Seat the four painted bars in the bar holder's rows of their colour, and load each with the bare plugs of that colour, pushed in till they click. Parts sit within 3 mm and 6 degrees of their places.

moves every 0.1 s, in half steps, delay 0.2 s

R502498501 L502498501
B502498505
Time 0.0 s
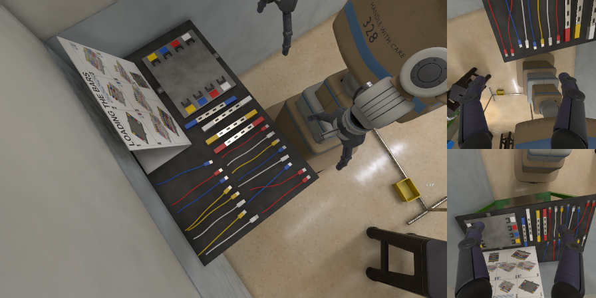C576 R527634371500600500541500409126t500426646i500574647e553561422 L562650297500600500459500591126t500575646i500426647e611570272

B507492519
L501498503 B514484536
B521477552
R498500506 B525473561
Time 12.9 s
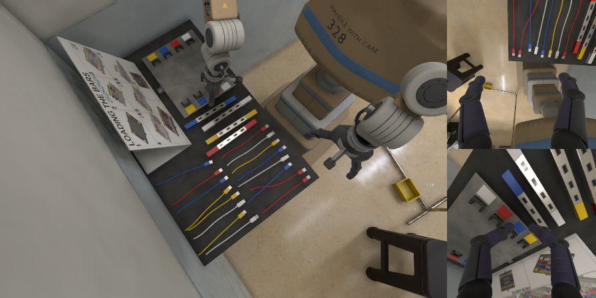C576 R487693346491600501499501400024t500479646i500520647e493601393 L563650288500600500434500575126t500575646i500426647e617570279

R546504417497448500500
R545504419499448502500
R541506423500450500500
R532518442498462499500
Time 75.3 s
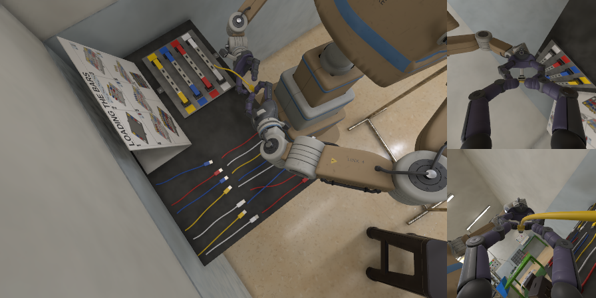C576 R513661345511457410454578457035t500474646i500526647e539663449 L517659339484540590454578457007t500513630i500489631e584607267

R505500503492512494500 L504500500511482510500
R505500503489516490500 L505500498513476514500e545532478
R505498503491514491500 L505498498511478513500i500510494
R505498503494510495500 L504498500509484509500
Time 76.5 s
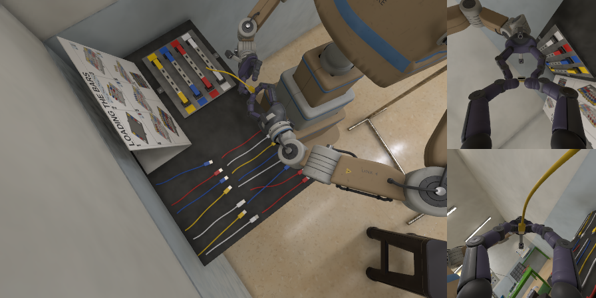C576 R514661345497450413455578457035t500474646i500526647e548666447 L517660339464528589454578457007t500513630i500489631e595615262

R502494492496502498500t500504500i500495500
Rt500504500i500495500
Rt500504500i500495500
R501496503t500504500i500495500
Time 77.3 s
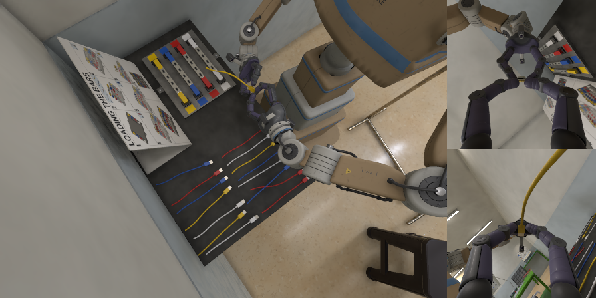C576 R514661343495447415455577455013t500484646i500514647e549666444 L517660339464528589454578457007t500513630i500489631e595615262

Rt500499500i500499499
Rt500509496i500485493
Rt500518491i500472484
Rt500525486i500463477
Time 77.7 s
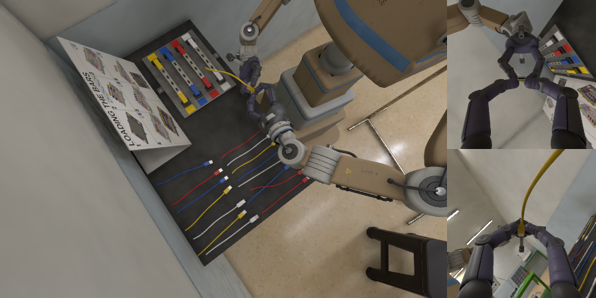C576 R514661343495447415455577455010t500486646i500513647e549666444 L517660339464528589454578457007t500513630i500489631e595615262

Rt500524487 Lt500496498i500506497
Ri500465478 Lt500499499i500502499
Lt500502500i500499500
Lt500504500i500496500
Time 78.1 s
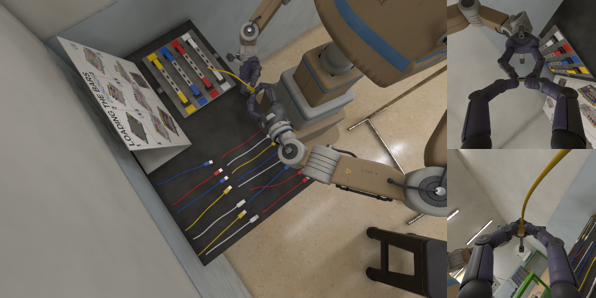C576 R514661343495447415455577455007t500488645i500511646e549666444 L517660339464528589454578457007t500513630i500489631e595615262

Lt500506500i500493500
Lt500504500
Li500497500
Li500499499
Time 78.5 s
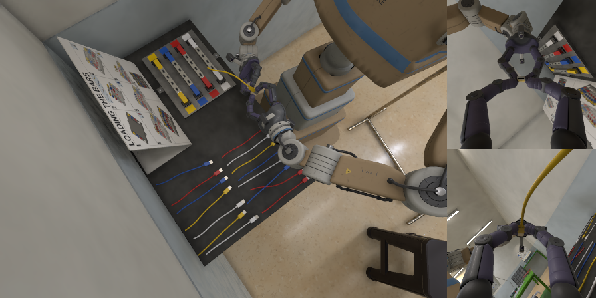C576 R514661343495447415455577455007t500488645i500511646e549666444 L517660339464528589454578457016t500517630i500484631e595615262

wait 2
R502498505 L502496501
R502502510 L505494496
R499508520502502501500 L507492486498500499500
R487518534512506504500 L509494469496496498500
R471524543522512509500 L512498447490488493500
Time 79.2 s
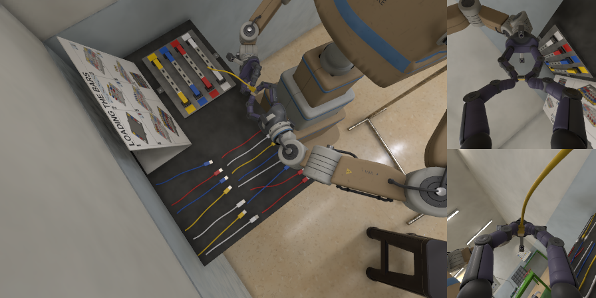C576 R514661343495447415455577455007t500488645i500511646e549666445 L517660338464528589454578457019t500518630i500482630e595615262

R455522540533520515500 L507512425480476487500
R440518532542524519500 L500524410471466483500
R433518528547526522500e497496548 L495532401468462479500
R434518527547528522500e494494542 L491534401466460478500
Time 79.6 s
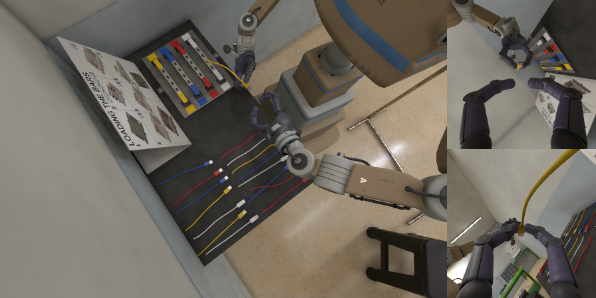C576 R508666350490460409447580471007t500488645i500511646e551667453 L518660327458536583462576447019t500518630i500482630e602611258

R434516527545528521500 L492534403466460478500
R434518527546528520500 L492532403465458477500
R434518527546528520500 L493534401465458477500
R437518526545528521500 L492534403464458479500
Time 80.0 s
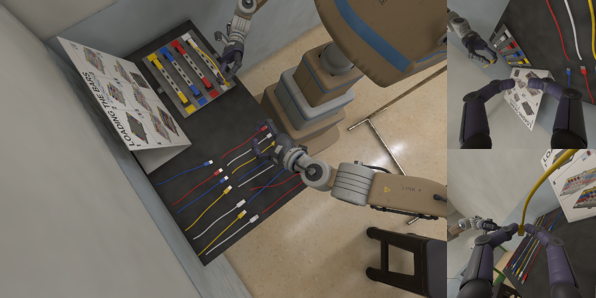C576 R494671355476490403433574509007t500488645i500511646e550666462 L516669305445560558492565424019t500518630i500482630e608605255

R437518526545528521500 L490534402464458479500e461478509
R436518523546528520500 L490534402465458477500
R434518522548528520500 L488534401463458476500
R434518522548528520500 L489538404463458476500
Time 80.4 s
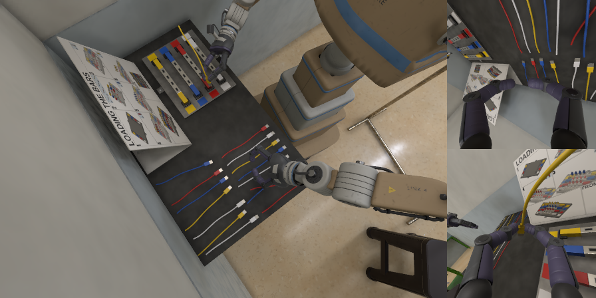C576 R480676360457515411428554544007t500488645i500511646e548666464 L515677283444579523525543413019t500518630i500482630e605601255

R436520523548528520500 L488540406464458479500
R440524521544526520500 L489548418469464482500
R441536514540524519500e478490452 L492560437474472484500
R444546507533520515500 L494570459483480489500
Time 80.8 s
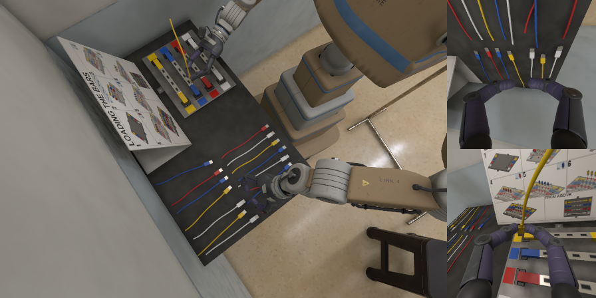C576 R465681365437535430434524571007t500488645i500511646e545666459 L512686261456589487555516418019t500518630i500482630e593600260

R458550498520514508500 L497568480489488494500
R474548493 L500556496
R489532492502502501500 L503536504
R496516495 L502520505
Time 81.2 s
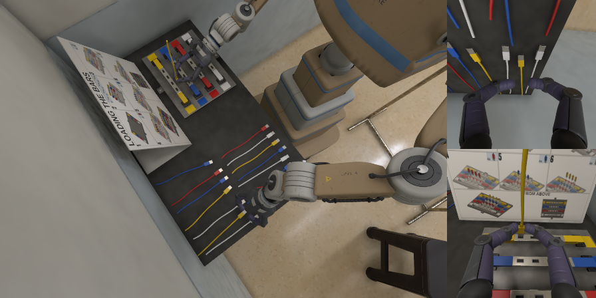C576 R453691367425542448443500582007t500488645i500511646e541664450 L511700250467589470568501427019t500518630i500482630e582608269

R500508500
hold
hold
hold
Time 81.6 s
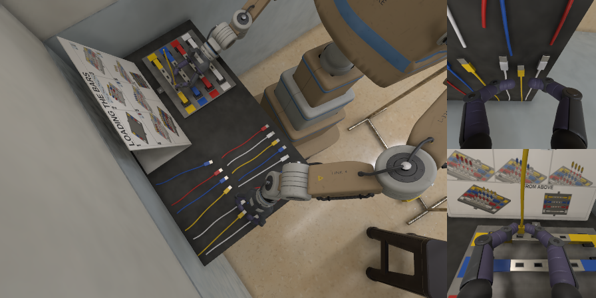C576 R451696366425542449444499583007t500488645i500511646e540663446 L511706250467589469568500427019t500518630i500482630e581612271

R501496498 L502502501
L502506501500502500500
R501500498 L499514502498504499500
R502502501 L499518502497504501500
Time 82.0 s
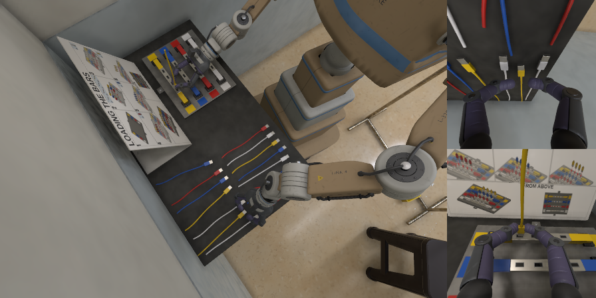C576 R451696366425542449444499583007t500488645i500511646e540663446 L511706250467589469568500427019t500518630i500482630e581613271

R502504501 L499520502499504502500
R501506503 L500516500
R501506503 L500510500
R501504503 L502504501
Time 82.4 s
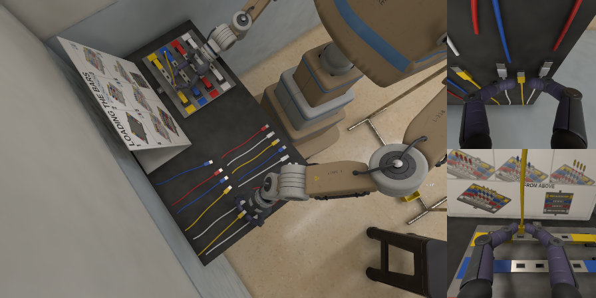C576 R451697365425542449444499583007t500488645i500511646e540663445 L510710250466589469566500425019t500518630i500482630e580615272

R504504502
L503500504i500500501
Lt500499500
R501500503
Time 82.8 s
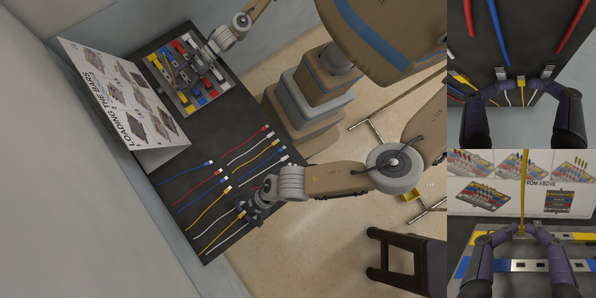C576 R451699365425542449444499583007t500488645i500511646e540663445 L510712249465589470566500425019t500518630i500483630e580617273

hold
R501502503 Lt500495500i500504501
R501506503 L504502502
R501508503 L504504502i500504501
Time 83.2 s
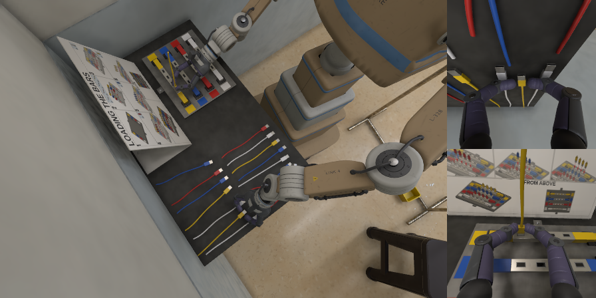C576 R451699365425542449444499583007t500488645i500511646e540663445 L510712250465589470566500425017t500517630i500484630e580617273

R501510503 Lt500497500i500504501
R502512501 L504502502499500497500t500497500i500504501
R501514503 Lt500500499i500501500
R501516503 Lt500496496i500508495
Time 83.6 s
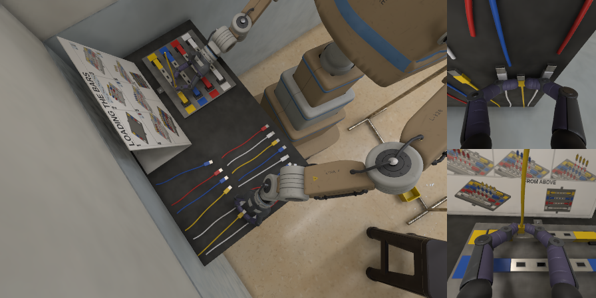C576 R451700365425542449444499583007t500488645i500511646e540663445 L510712250465589470566501425008t500513630i500488630e580617273

Lt500492493i500514491
Lt500490493i500515490
R503506504 Lt500489493i500516491
L504502502
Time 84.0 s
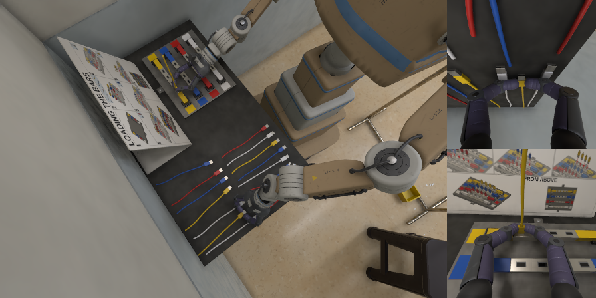C576 R451701365425541449444499583007t500488645i500511646e540663444 L510712250466589470566500425008t500513629i500488629e579617274

hold
R503504504t500512494i500481491 L504498502
R503498504t500501500i500499500 L504490502
R503496504t500498500i500502500 L504474502
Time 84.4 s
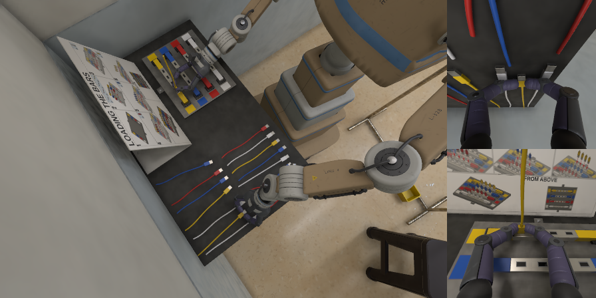C576 R451701365425542449444499583007t500488645i500511646e540663444 L510712250466589470566500425008t500513629i500488629e579617274

R501494503t500496500i500504500 L503454504t500490494i500514492
R506490505t500489500i500511500 L506438505t500494497i500509496e507456481
R515484510t500486501i500514500 L507422508502502501500t500495497i500508496
R528476519498498499500t500491501i500510500 L506416519505506503500t500494496i500510495
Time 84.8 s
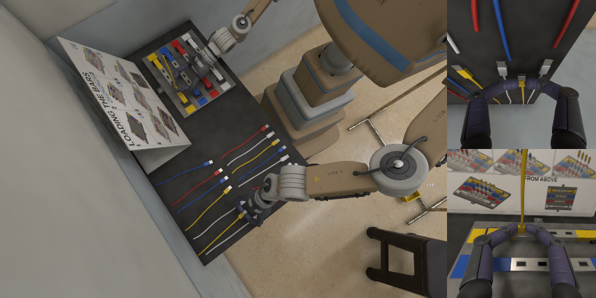C576 R451701365425542449444499583012t500485645i500514646e540663444 L510708250466589470566500425008t500513630i500488630e580614271

R543466527i500505500e520510544 L507418538512514504500t500492495i500511493
R552460525491494495500e522508554 L511428557520524506500t500491495i500513492
R558460510477484488500e518506557 L510440575525534508500t500490494i500515491
R561462496466476482500e510500555 L511454587529538509500t500489493i500516489
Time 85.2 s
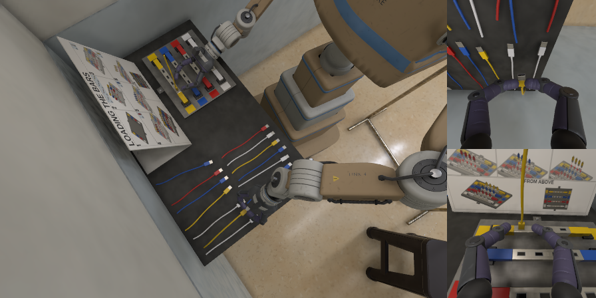C576 R458695369426542448443500582036t500473646i500526646e545665454 L511690255462589477560505420008t500513630i500488630e588601263

R560464488461470480500e501496550 L509460590533540510500
R557466485459468479500 L509462590533540510500t500488493i500517489
R558466483458468476500 L508460592532542512500
R558468483458468476500 L509462590532542512500
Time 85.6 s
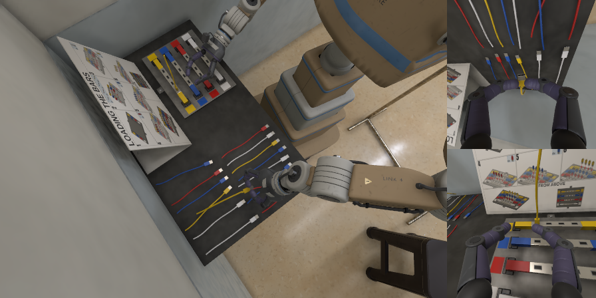C576 R469689368439538431433522571036t500473646i500526646e547665462 L513682271454589503540523411008t500513630i500488630e595598259

R560468484458466476500 L509462590533540510500
R560468484458466476500 L509462590533540510500
R558466483457468478500 L507462591535542511500
R558466480457468478500 L508464590532540512500e485508508
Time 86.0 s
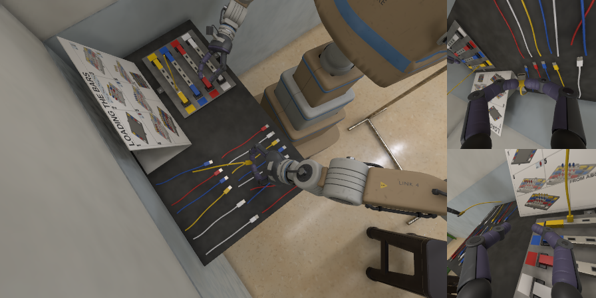C576 R481682364461523411426551545036t500473646i500526646e547664468 L515674290453581535512545411007t500513631i500488630e600599257

R558468479457468478500 L507462591532540512500
R559468481460468477500 L508462592532540512500
R559468481460468477500 L508464590532540512500
R558466479459468479500 L506466589530538511500
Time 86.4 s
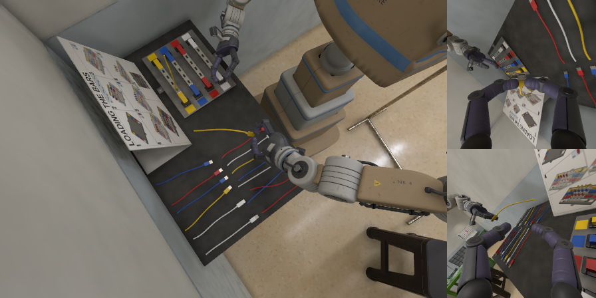C576 R494675359485498401430571509036t500474646i500526646e545664467 L516666310461566564483564425007t500513631i500488630e598601258

R559468477459470479500 L506470589528536510500
R554466470463474481500 L503478581523530508500t500490493i500515491
R545462458472478485500 L502494562515518506500t500493495i500510495
R530466455484486492500 L498502542t500494496i500508496
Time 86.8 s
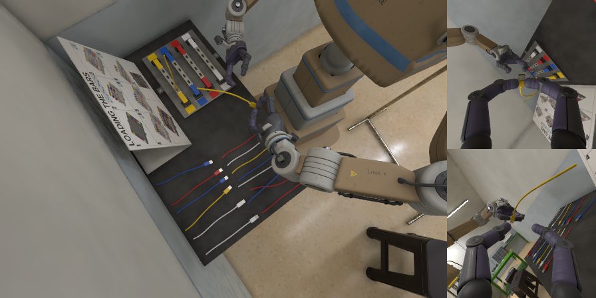C576 R507668355504470405445579473036t500473646i500526646e542664459 L518659329478547585460575448007t500513631i500488630e589605263

R517476464 L500504527
R508484480 L500502513500500500500
R504492493500500500500 L501500507
hold
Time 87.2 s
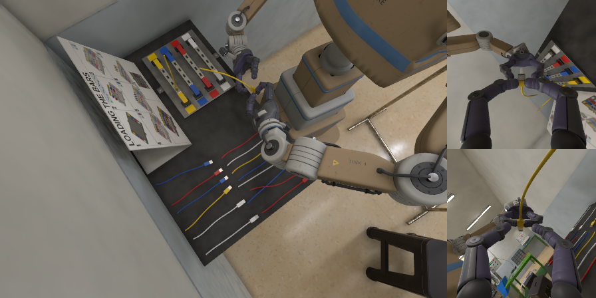C576 R514662346511457410454578457036t500473646i500526646e540663449 L517659339484541590454578457007t500513631i500488630e585608267

hold
hold
R502492496506500501500t500505500i500496500
R505488491511500501500
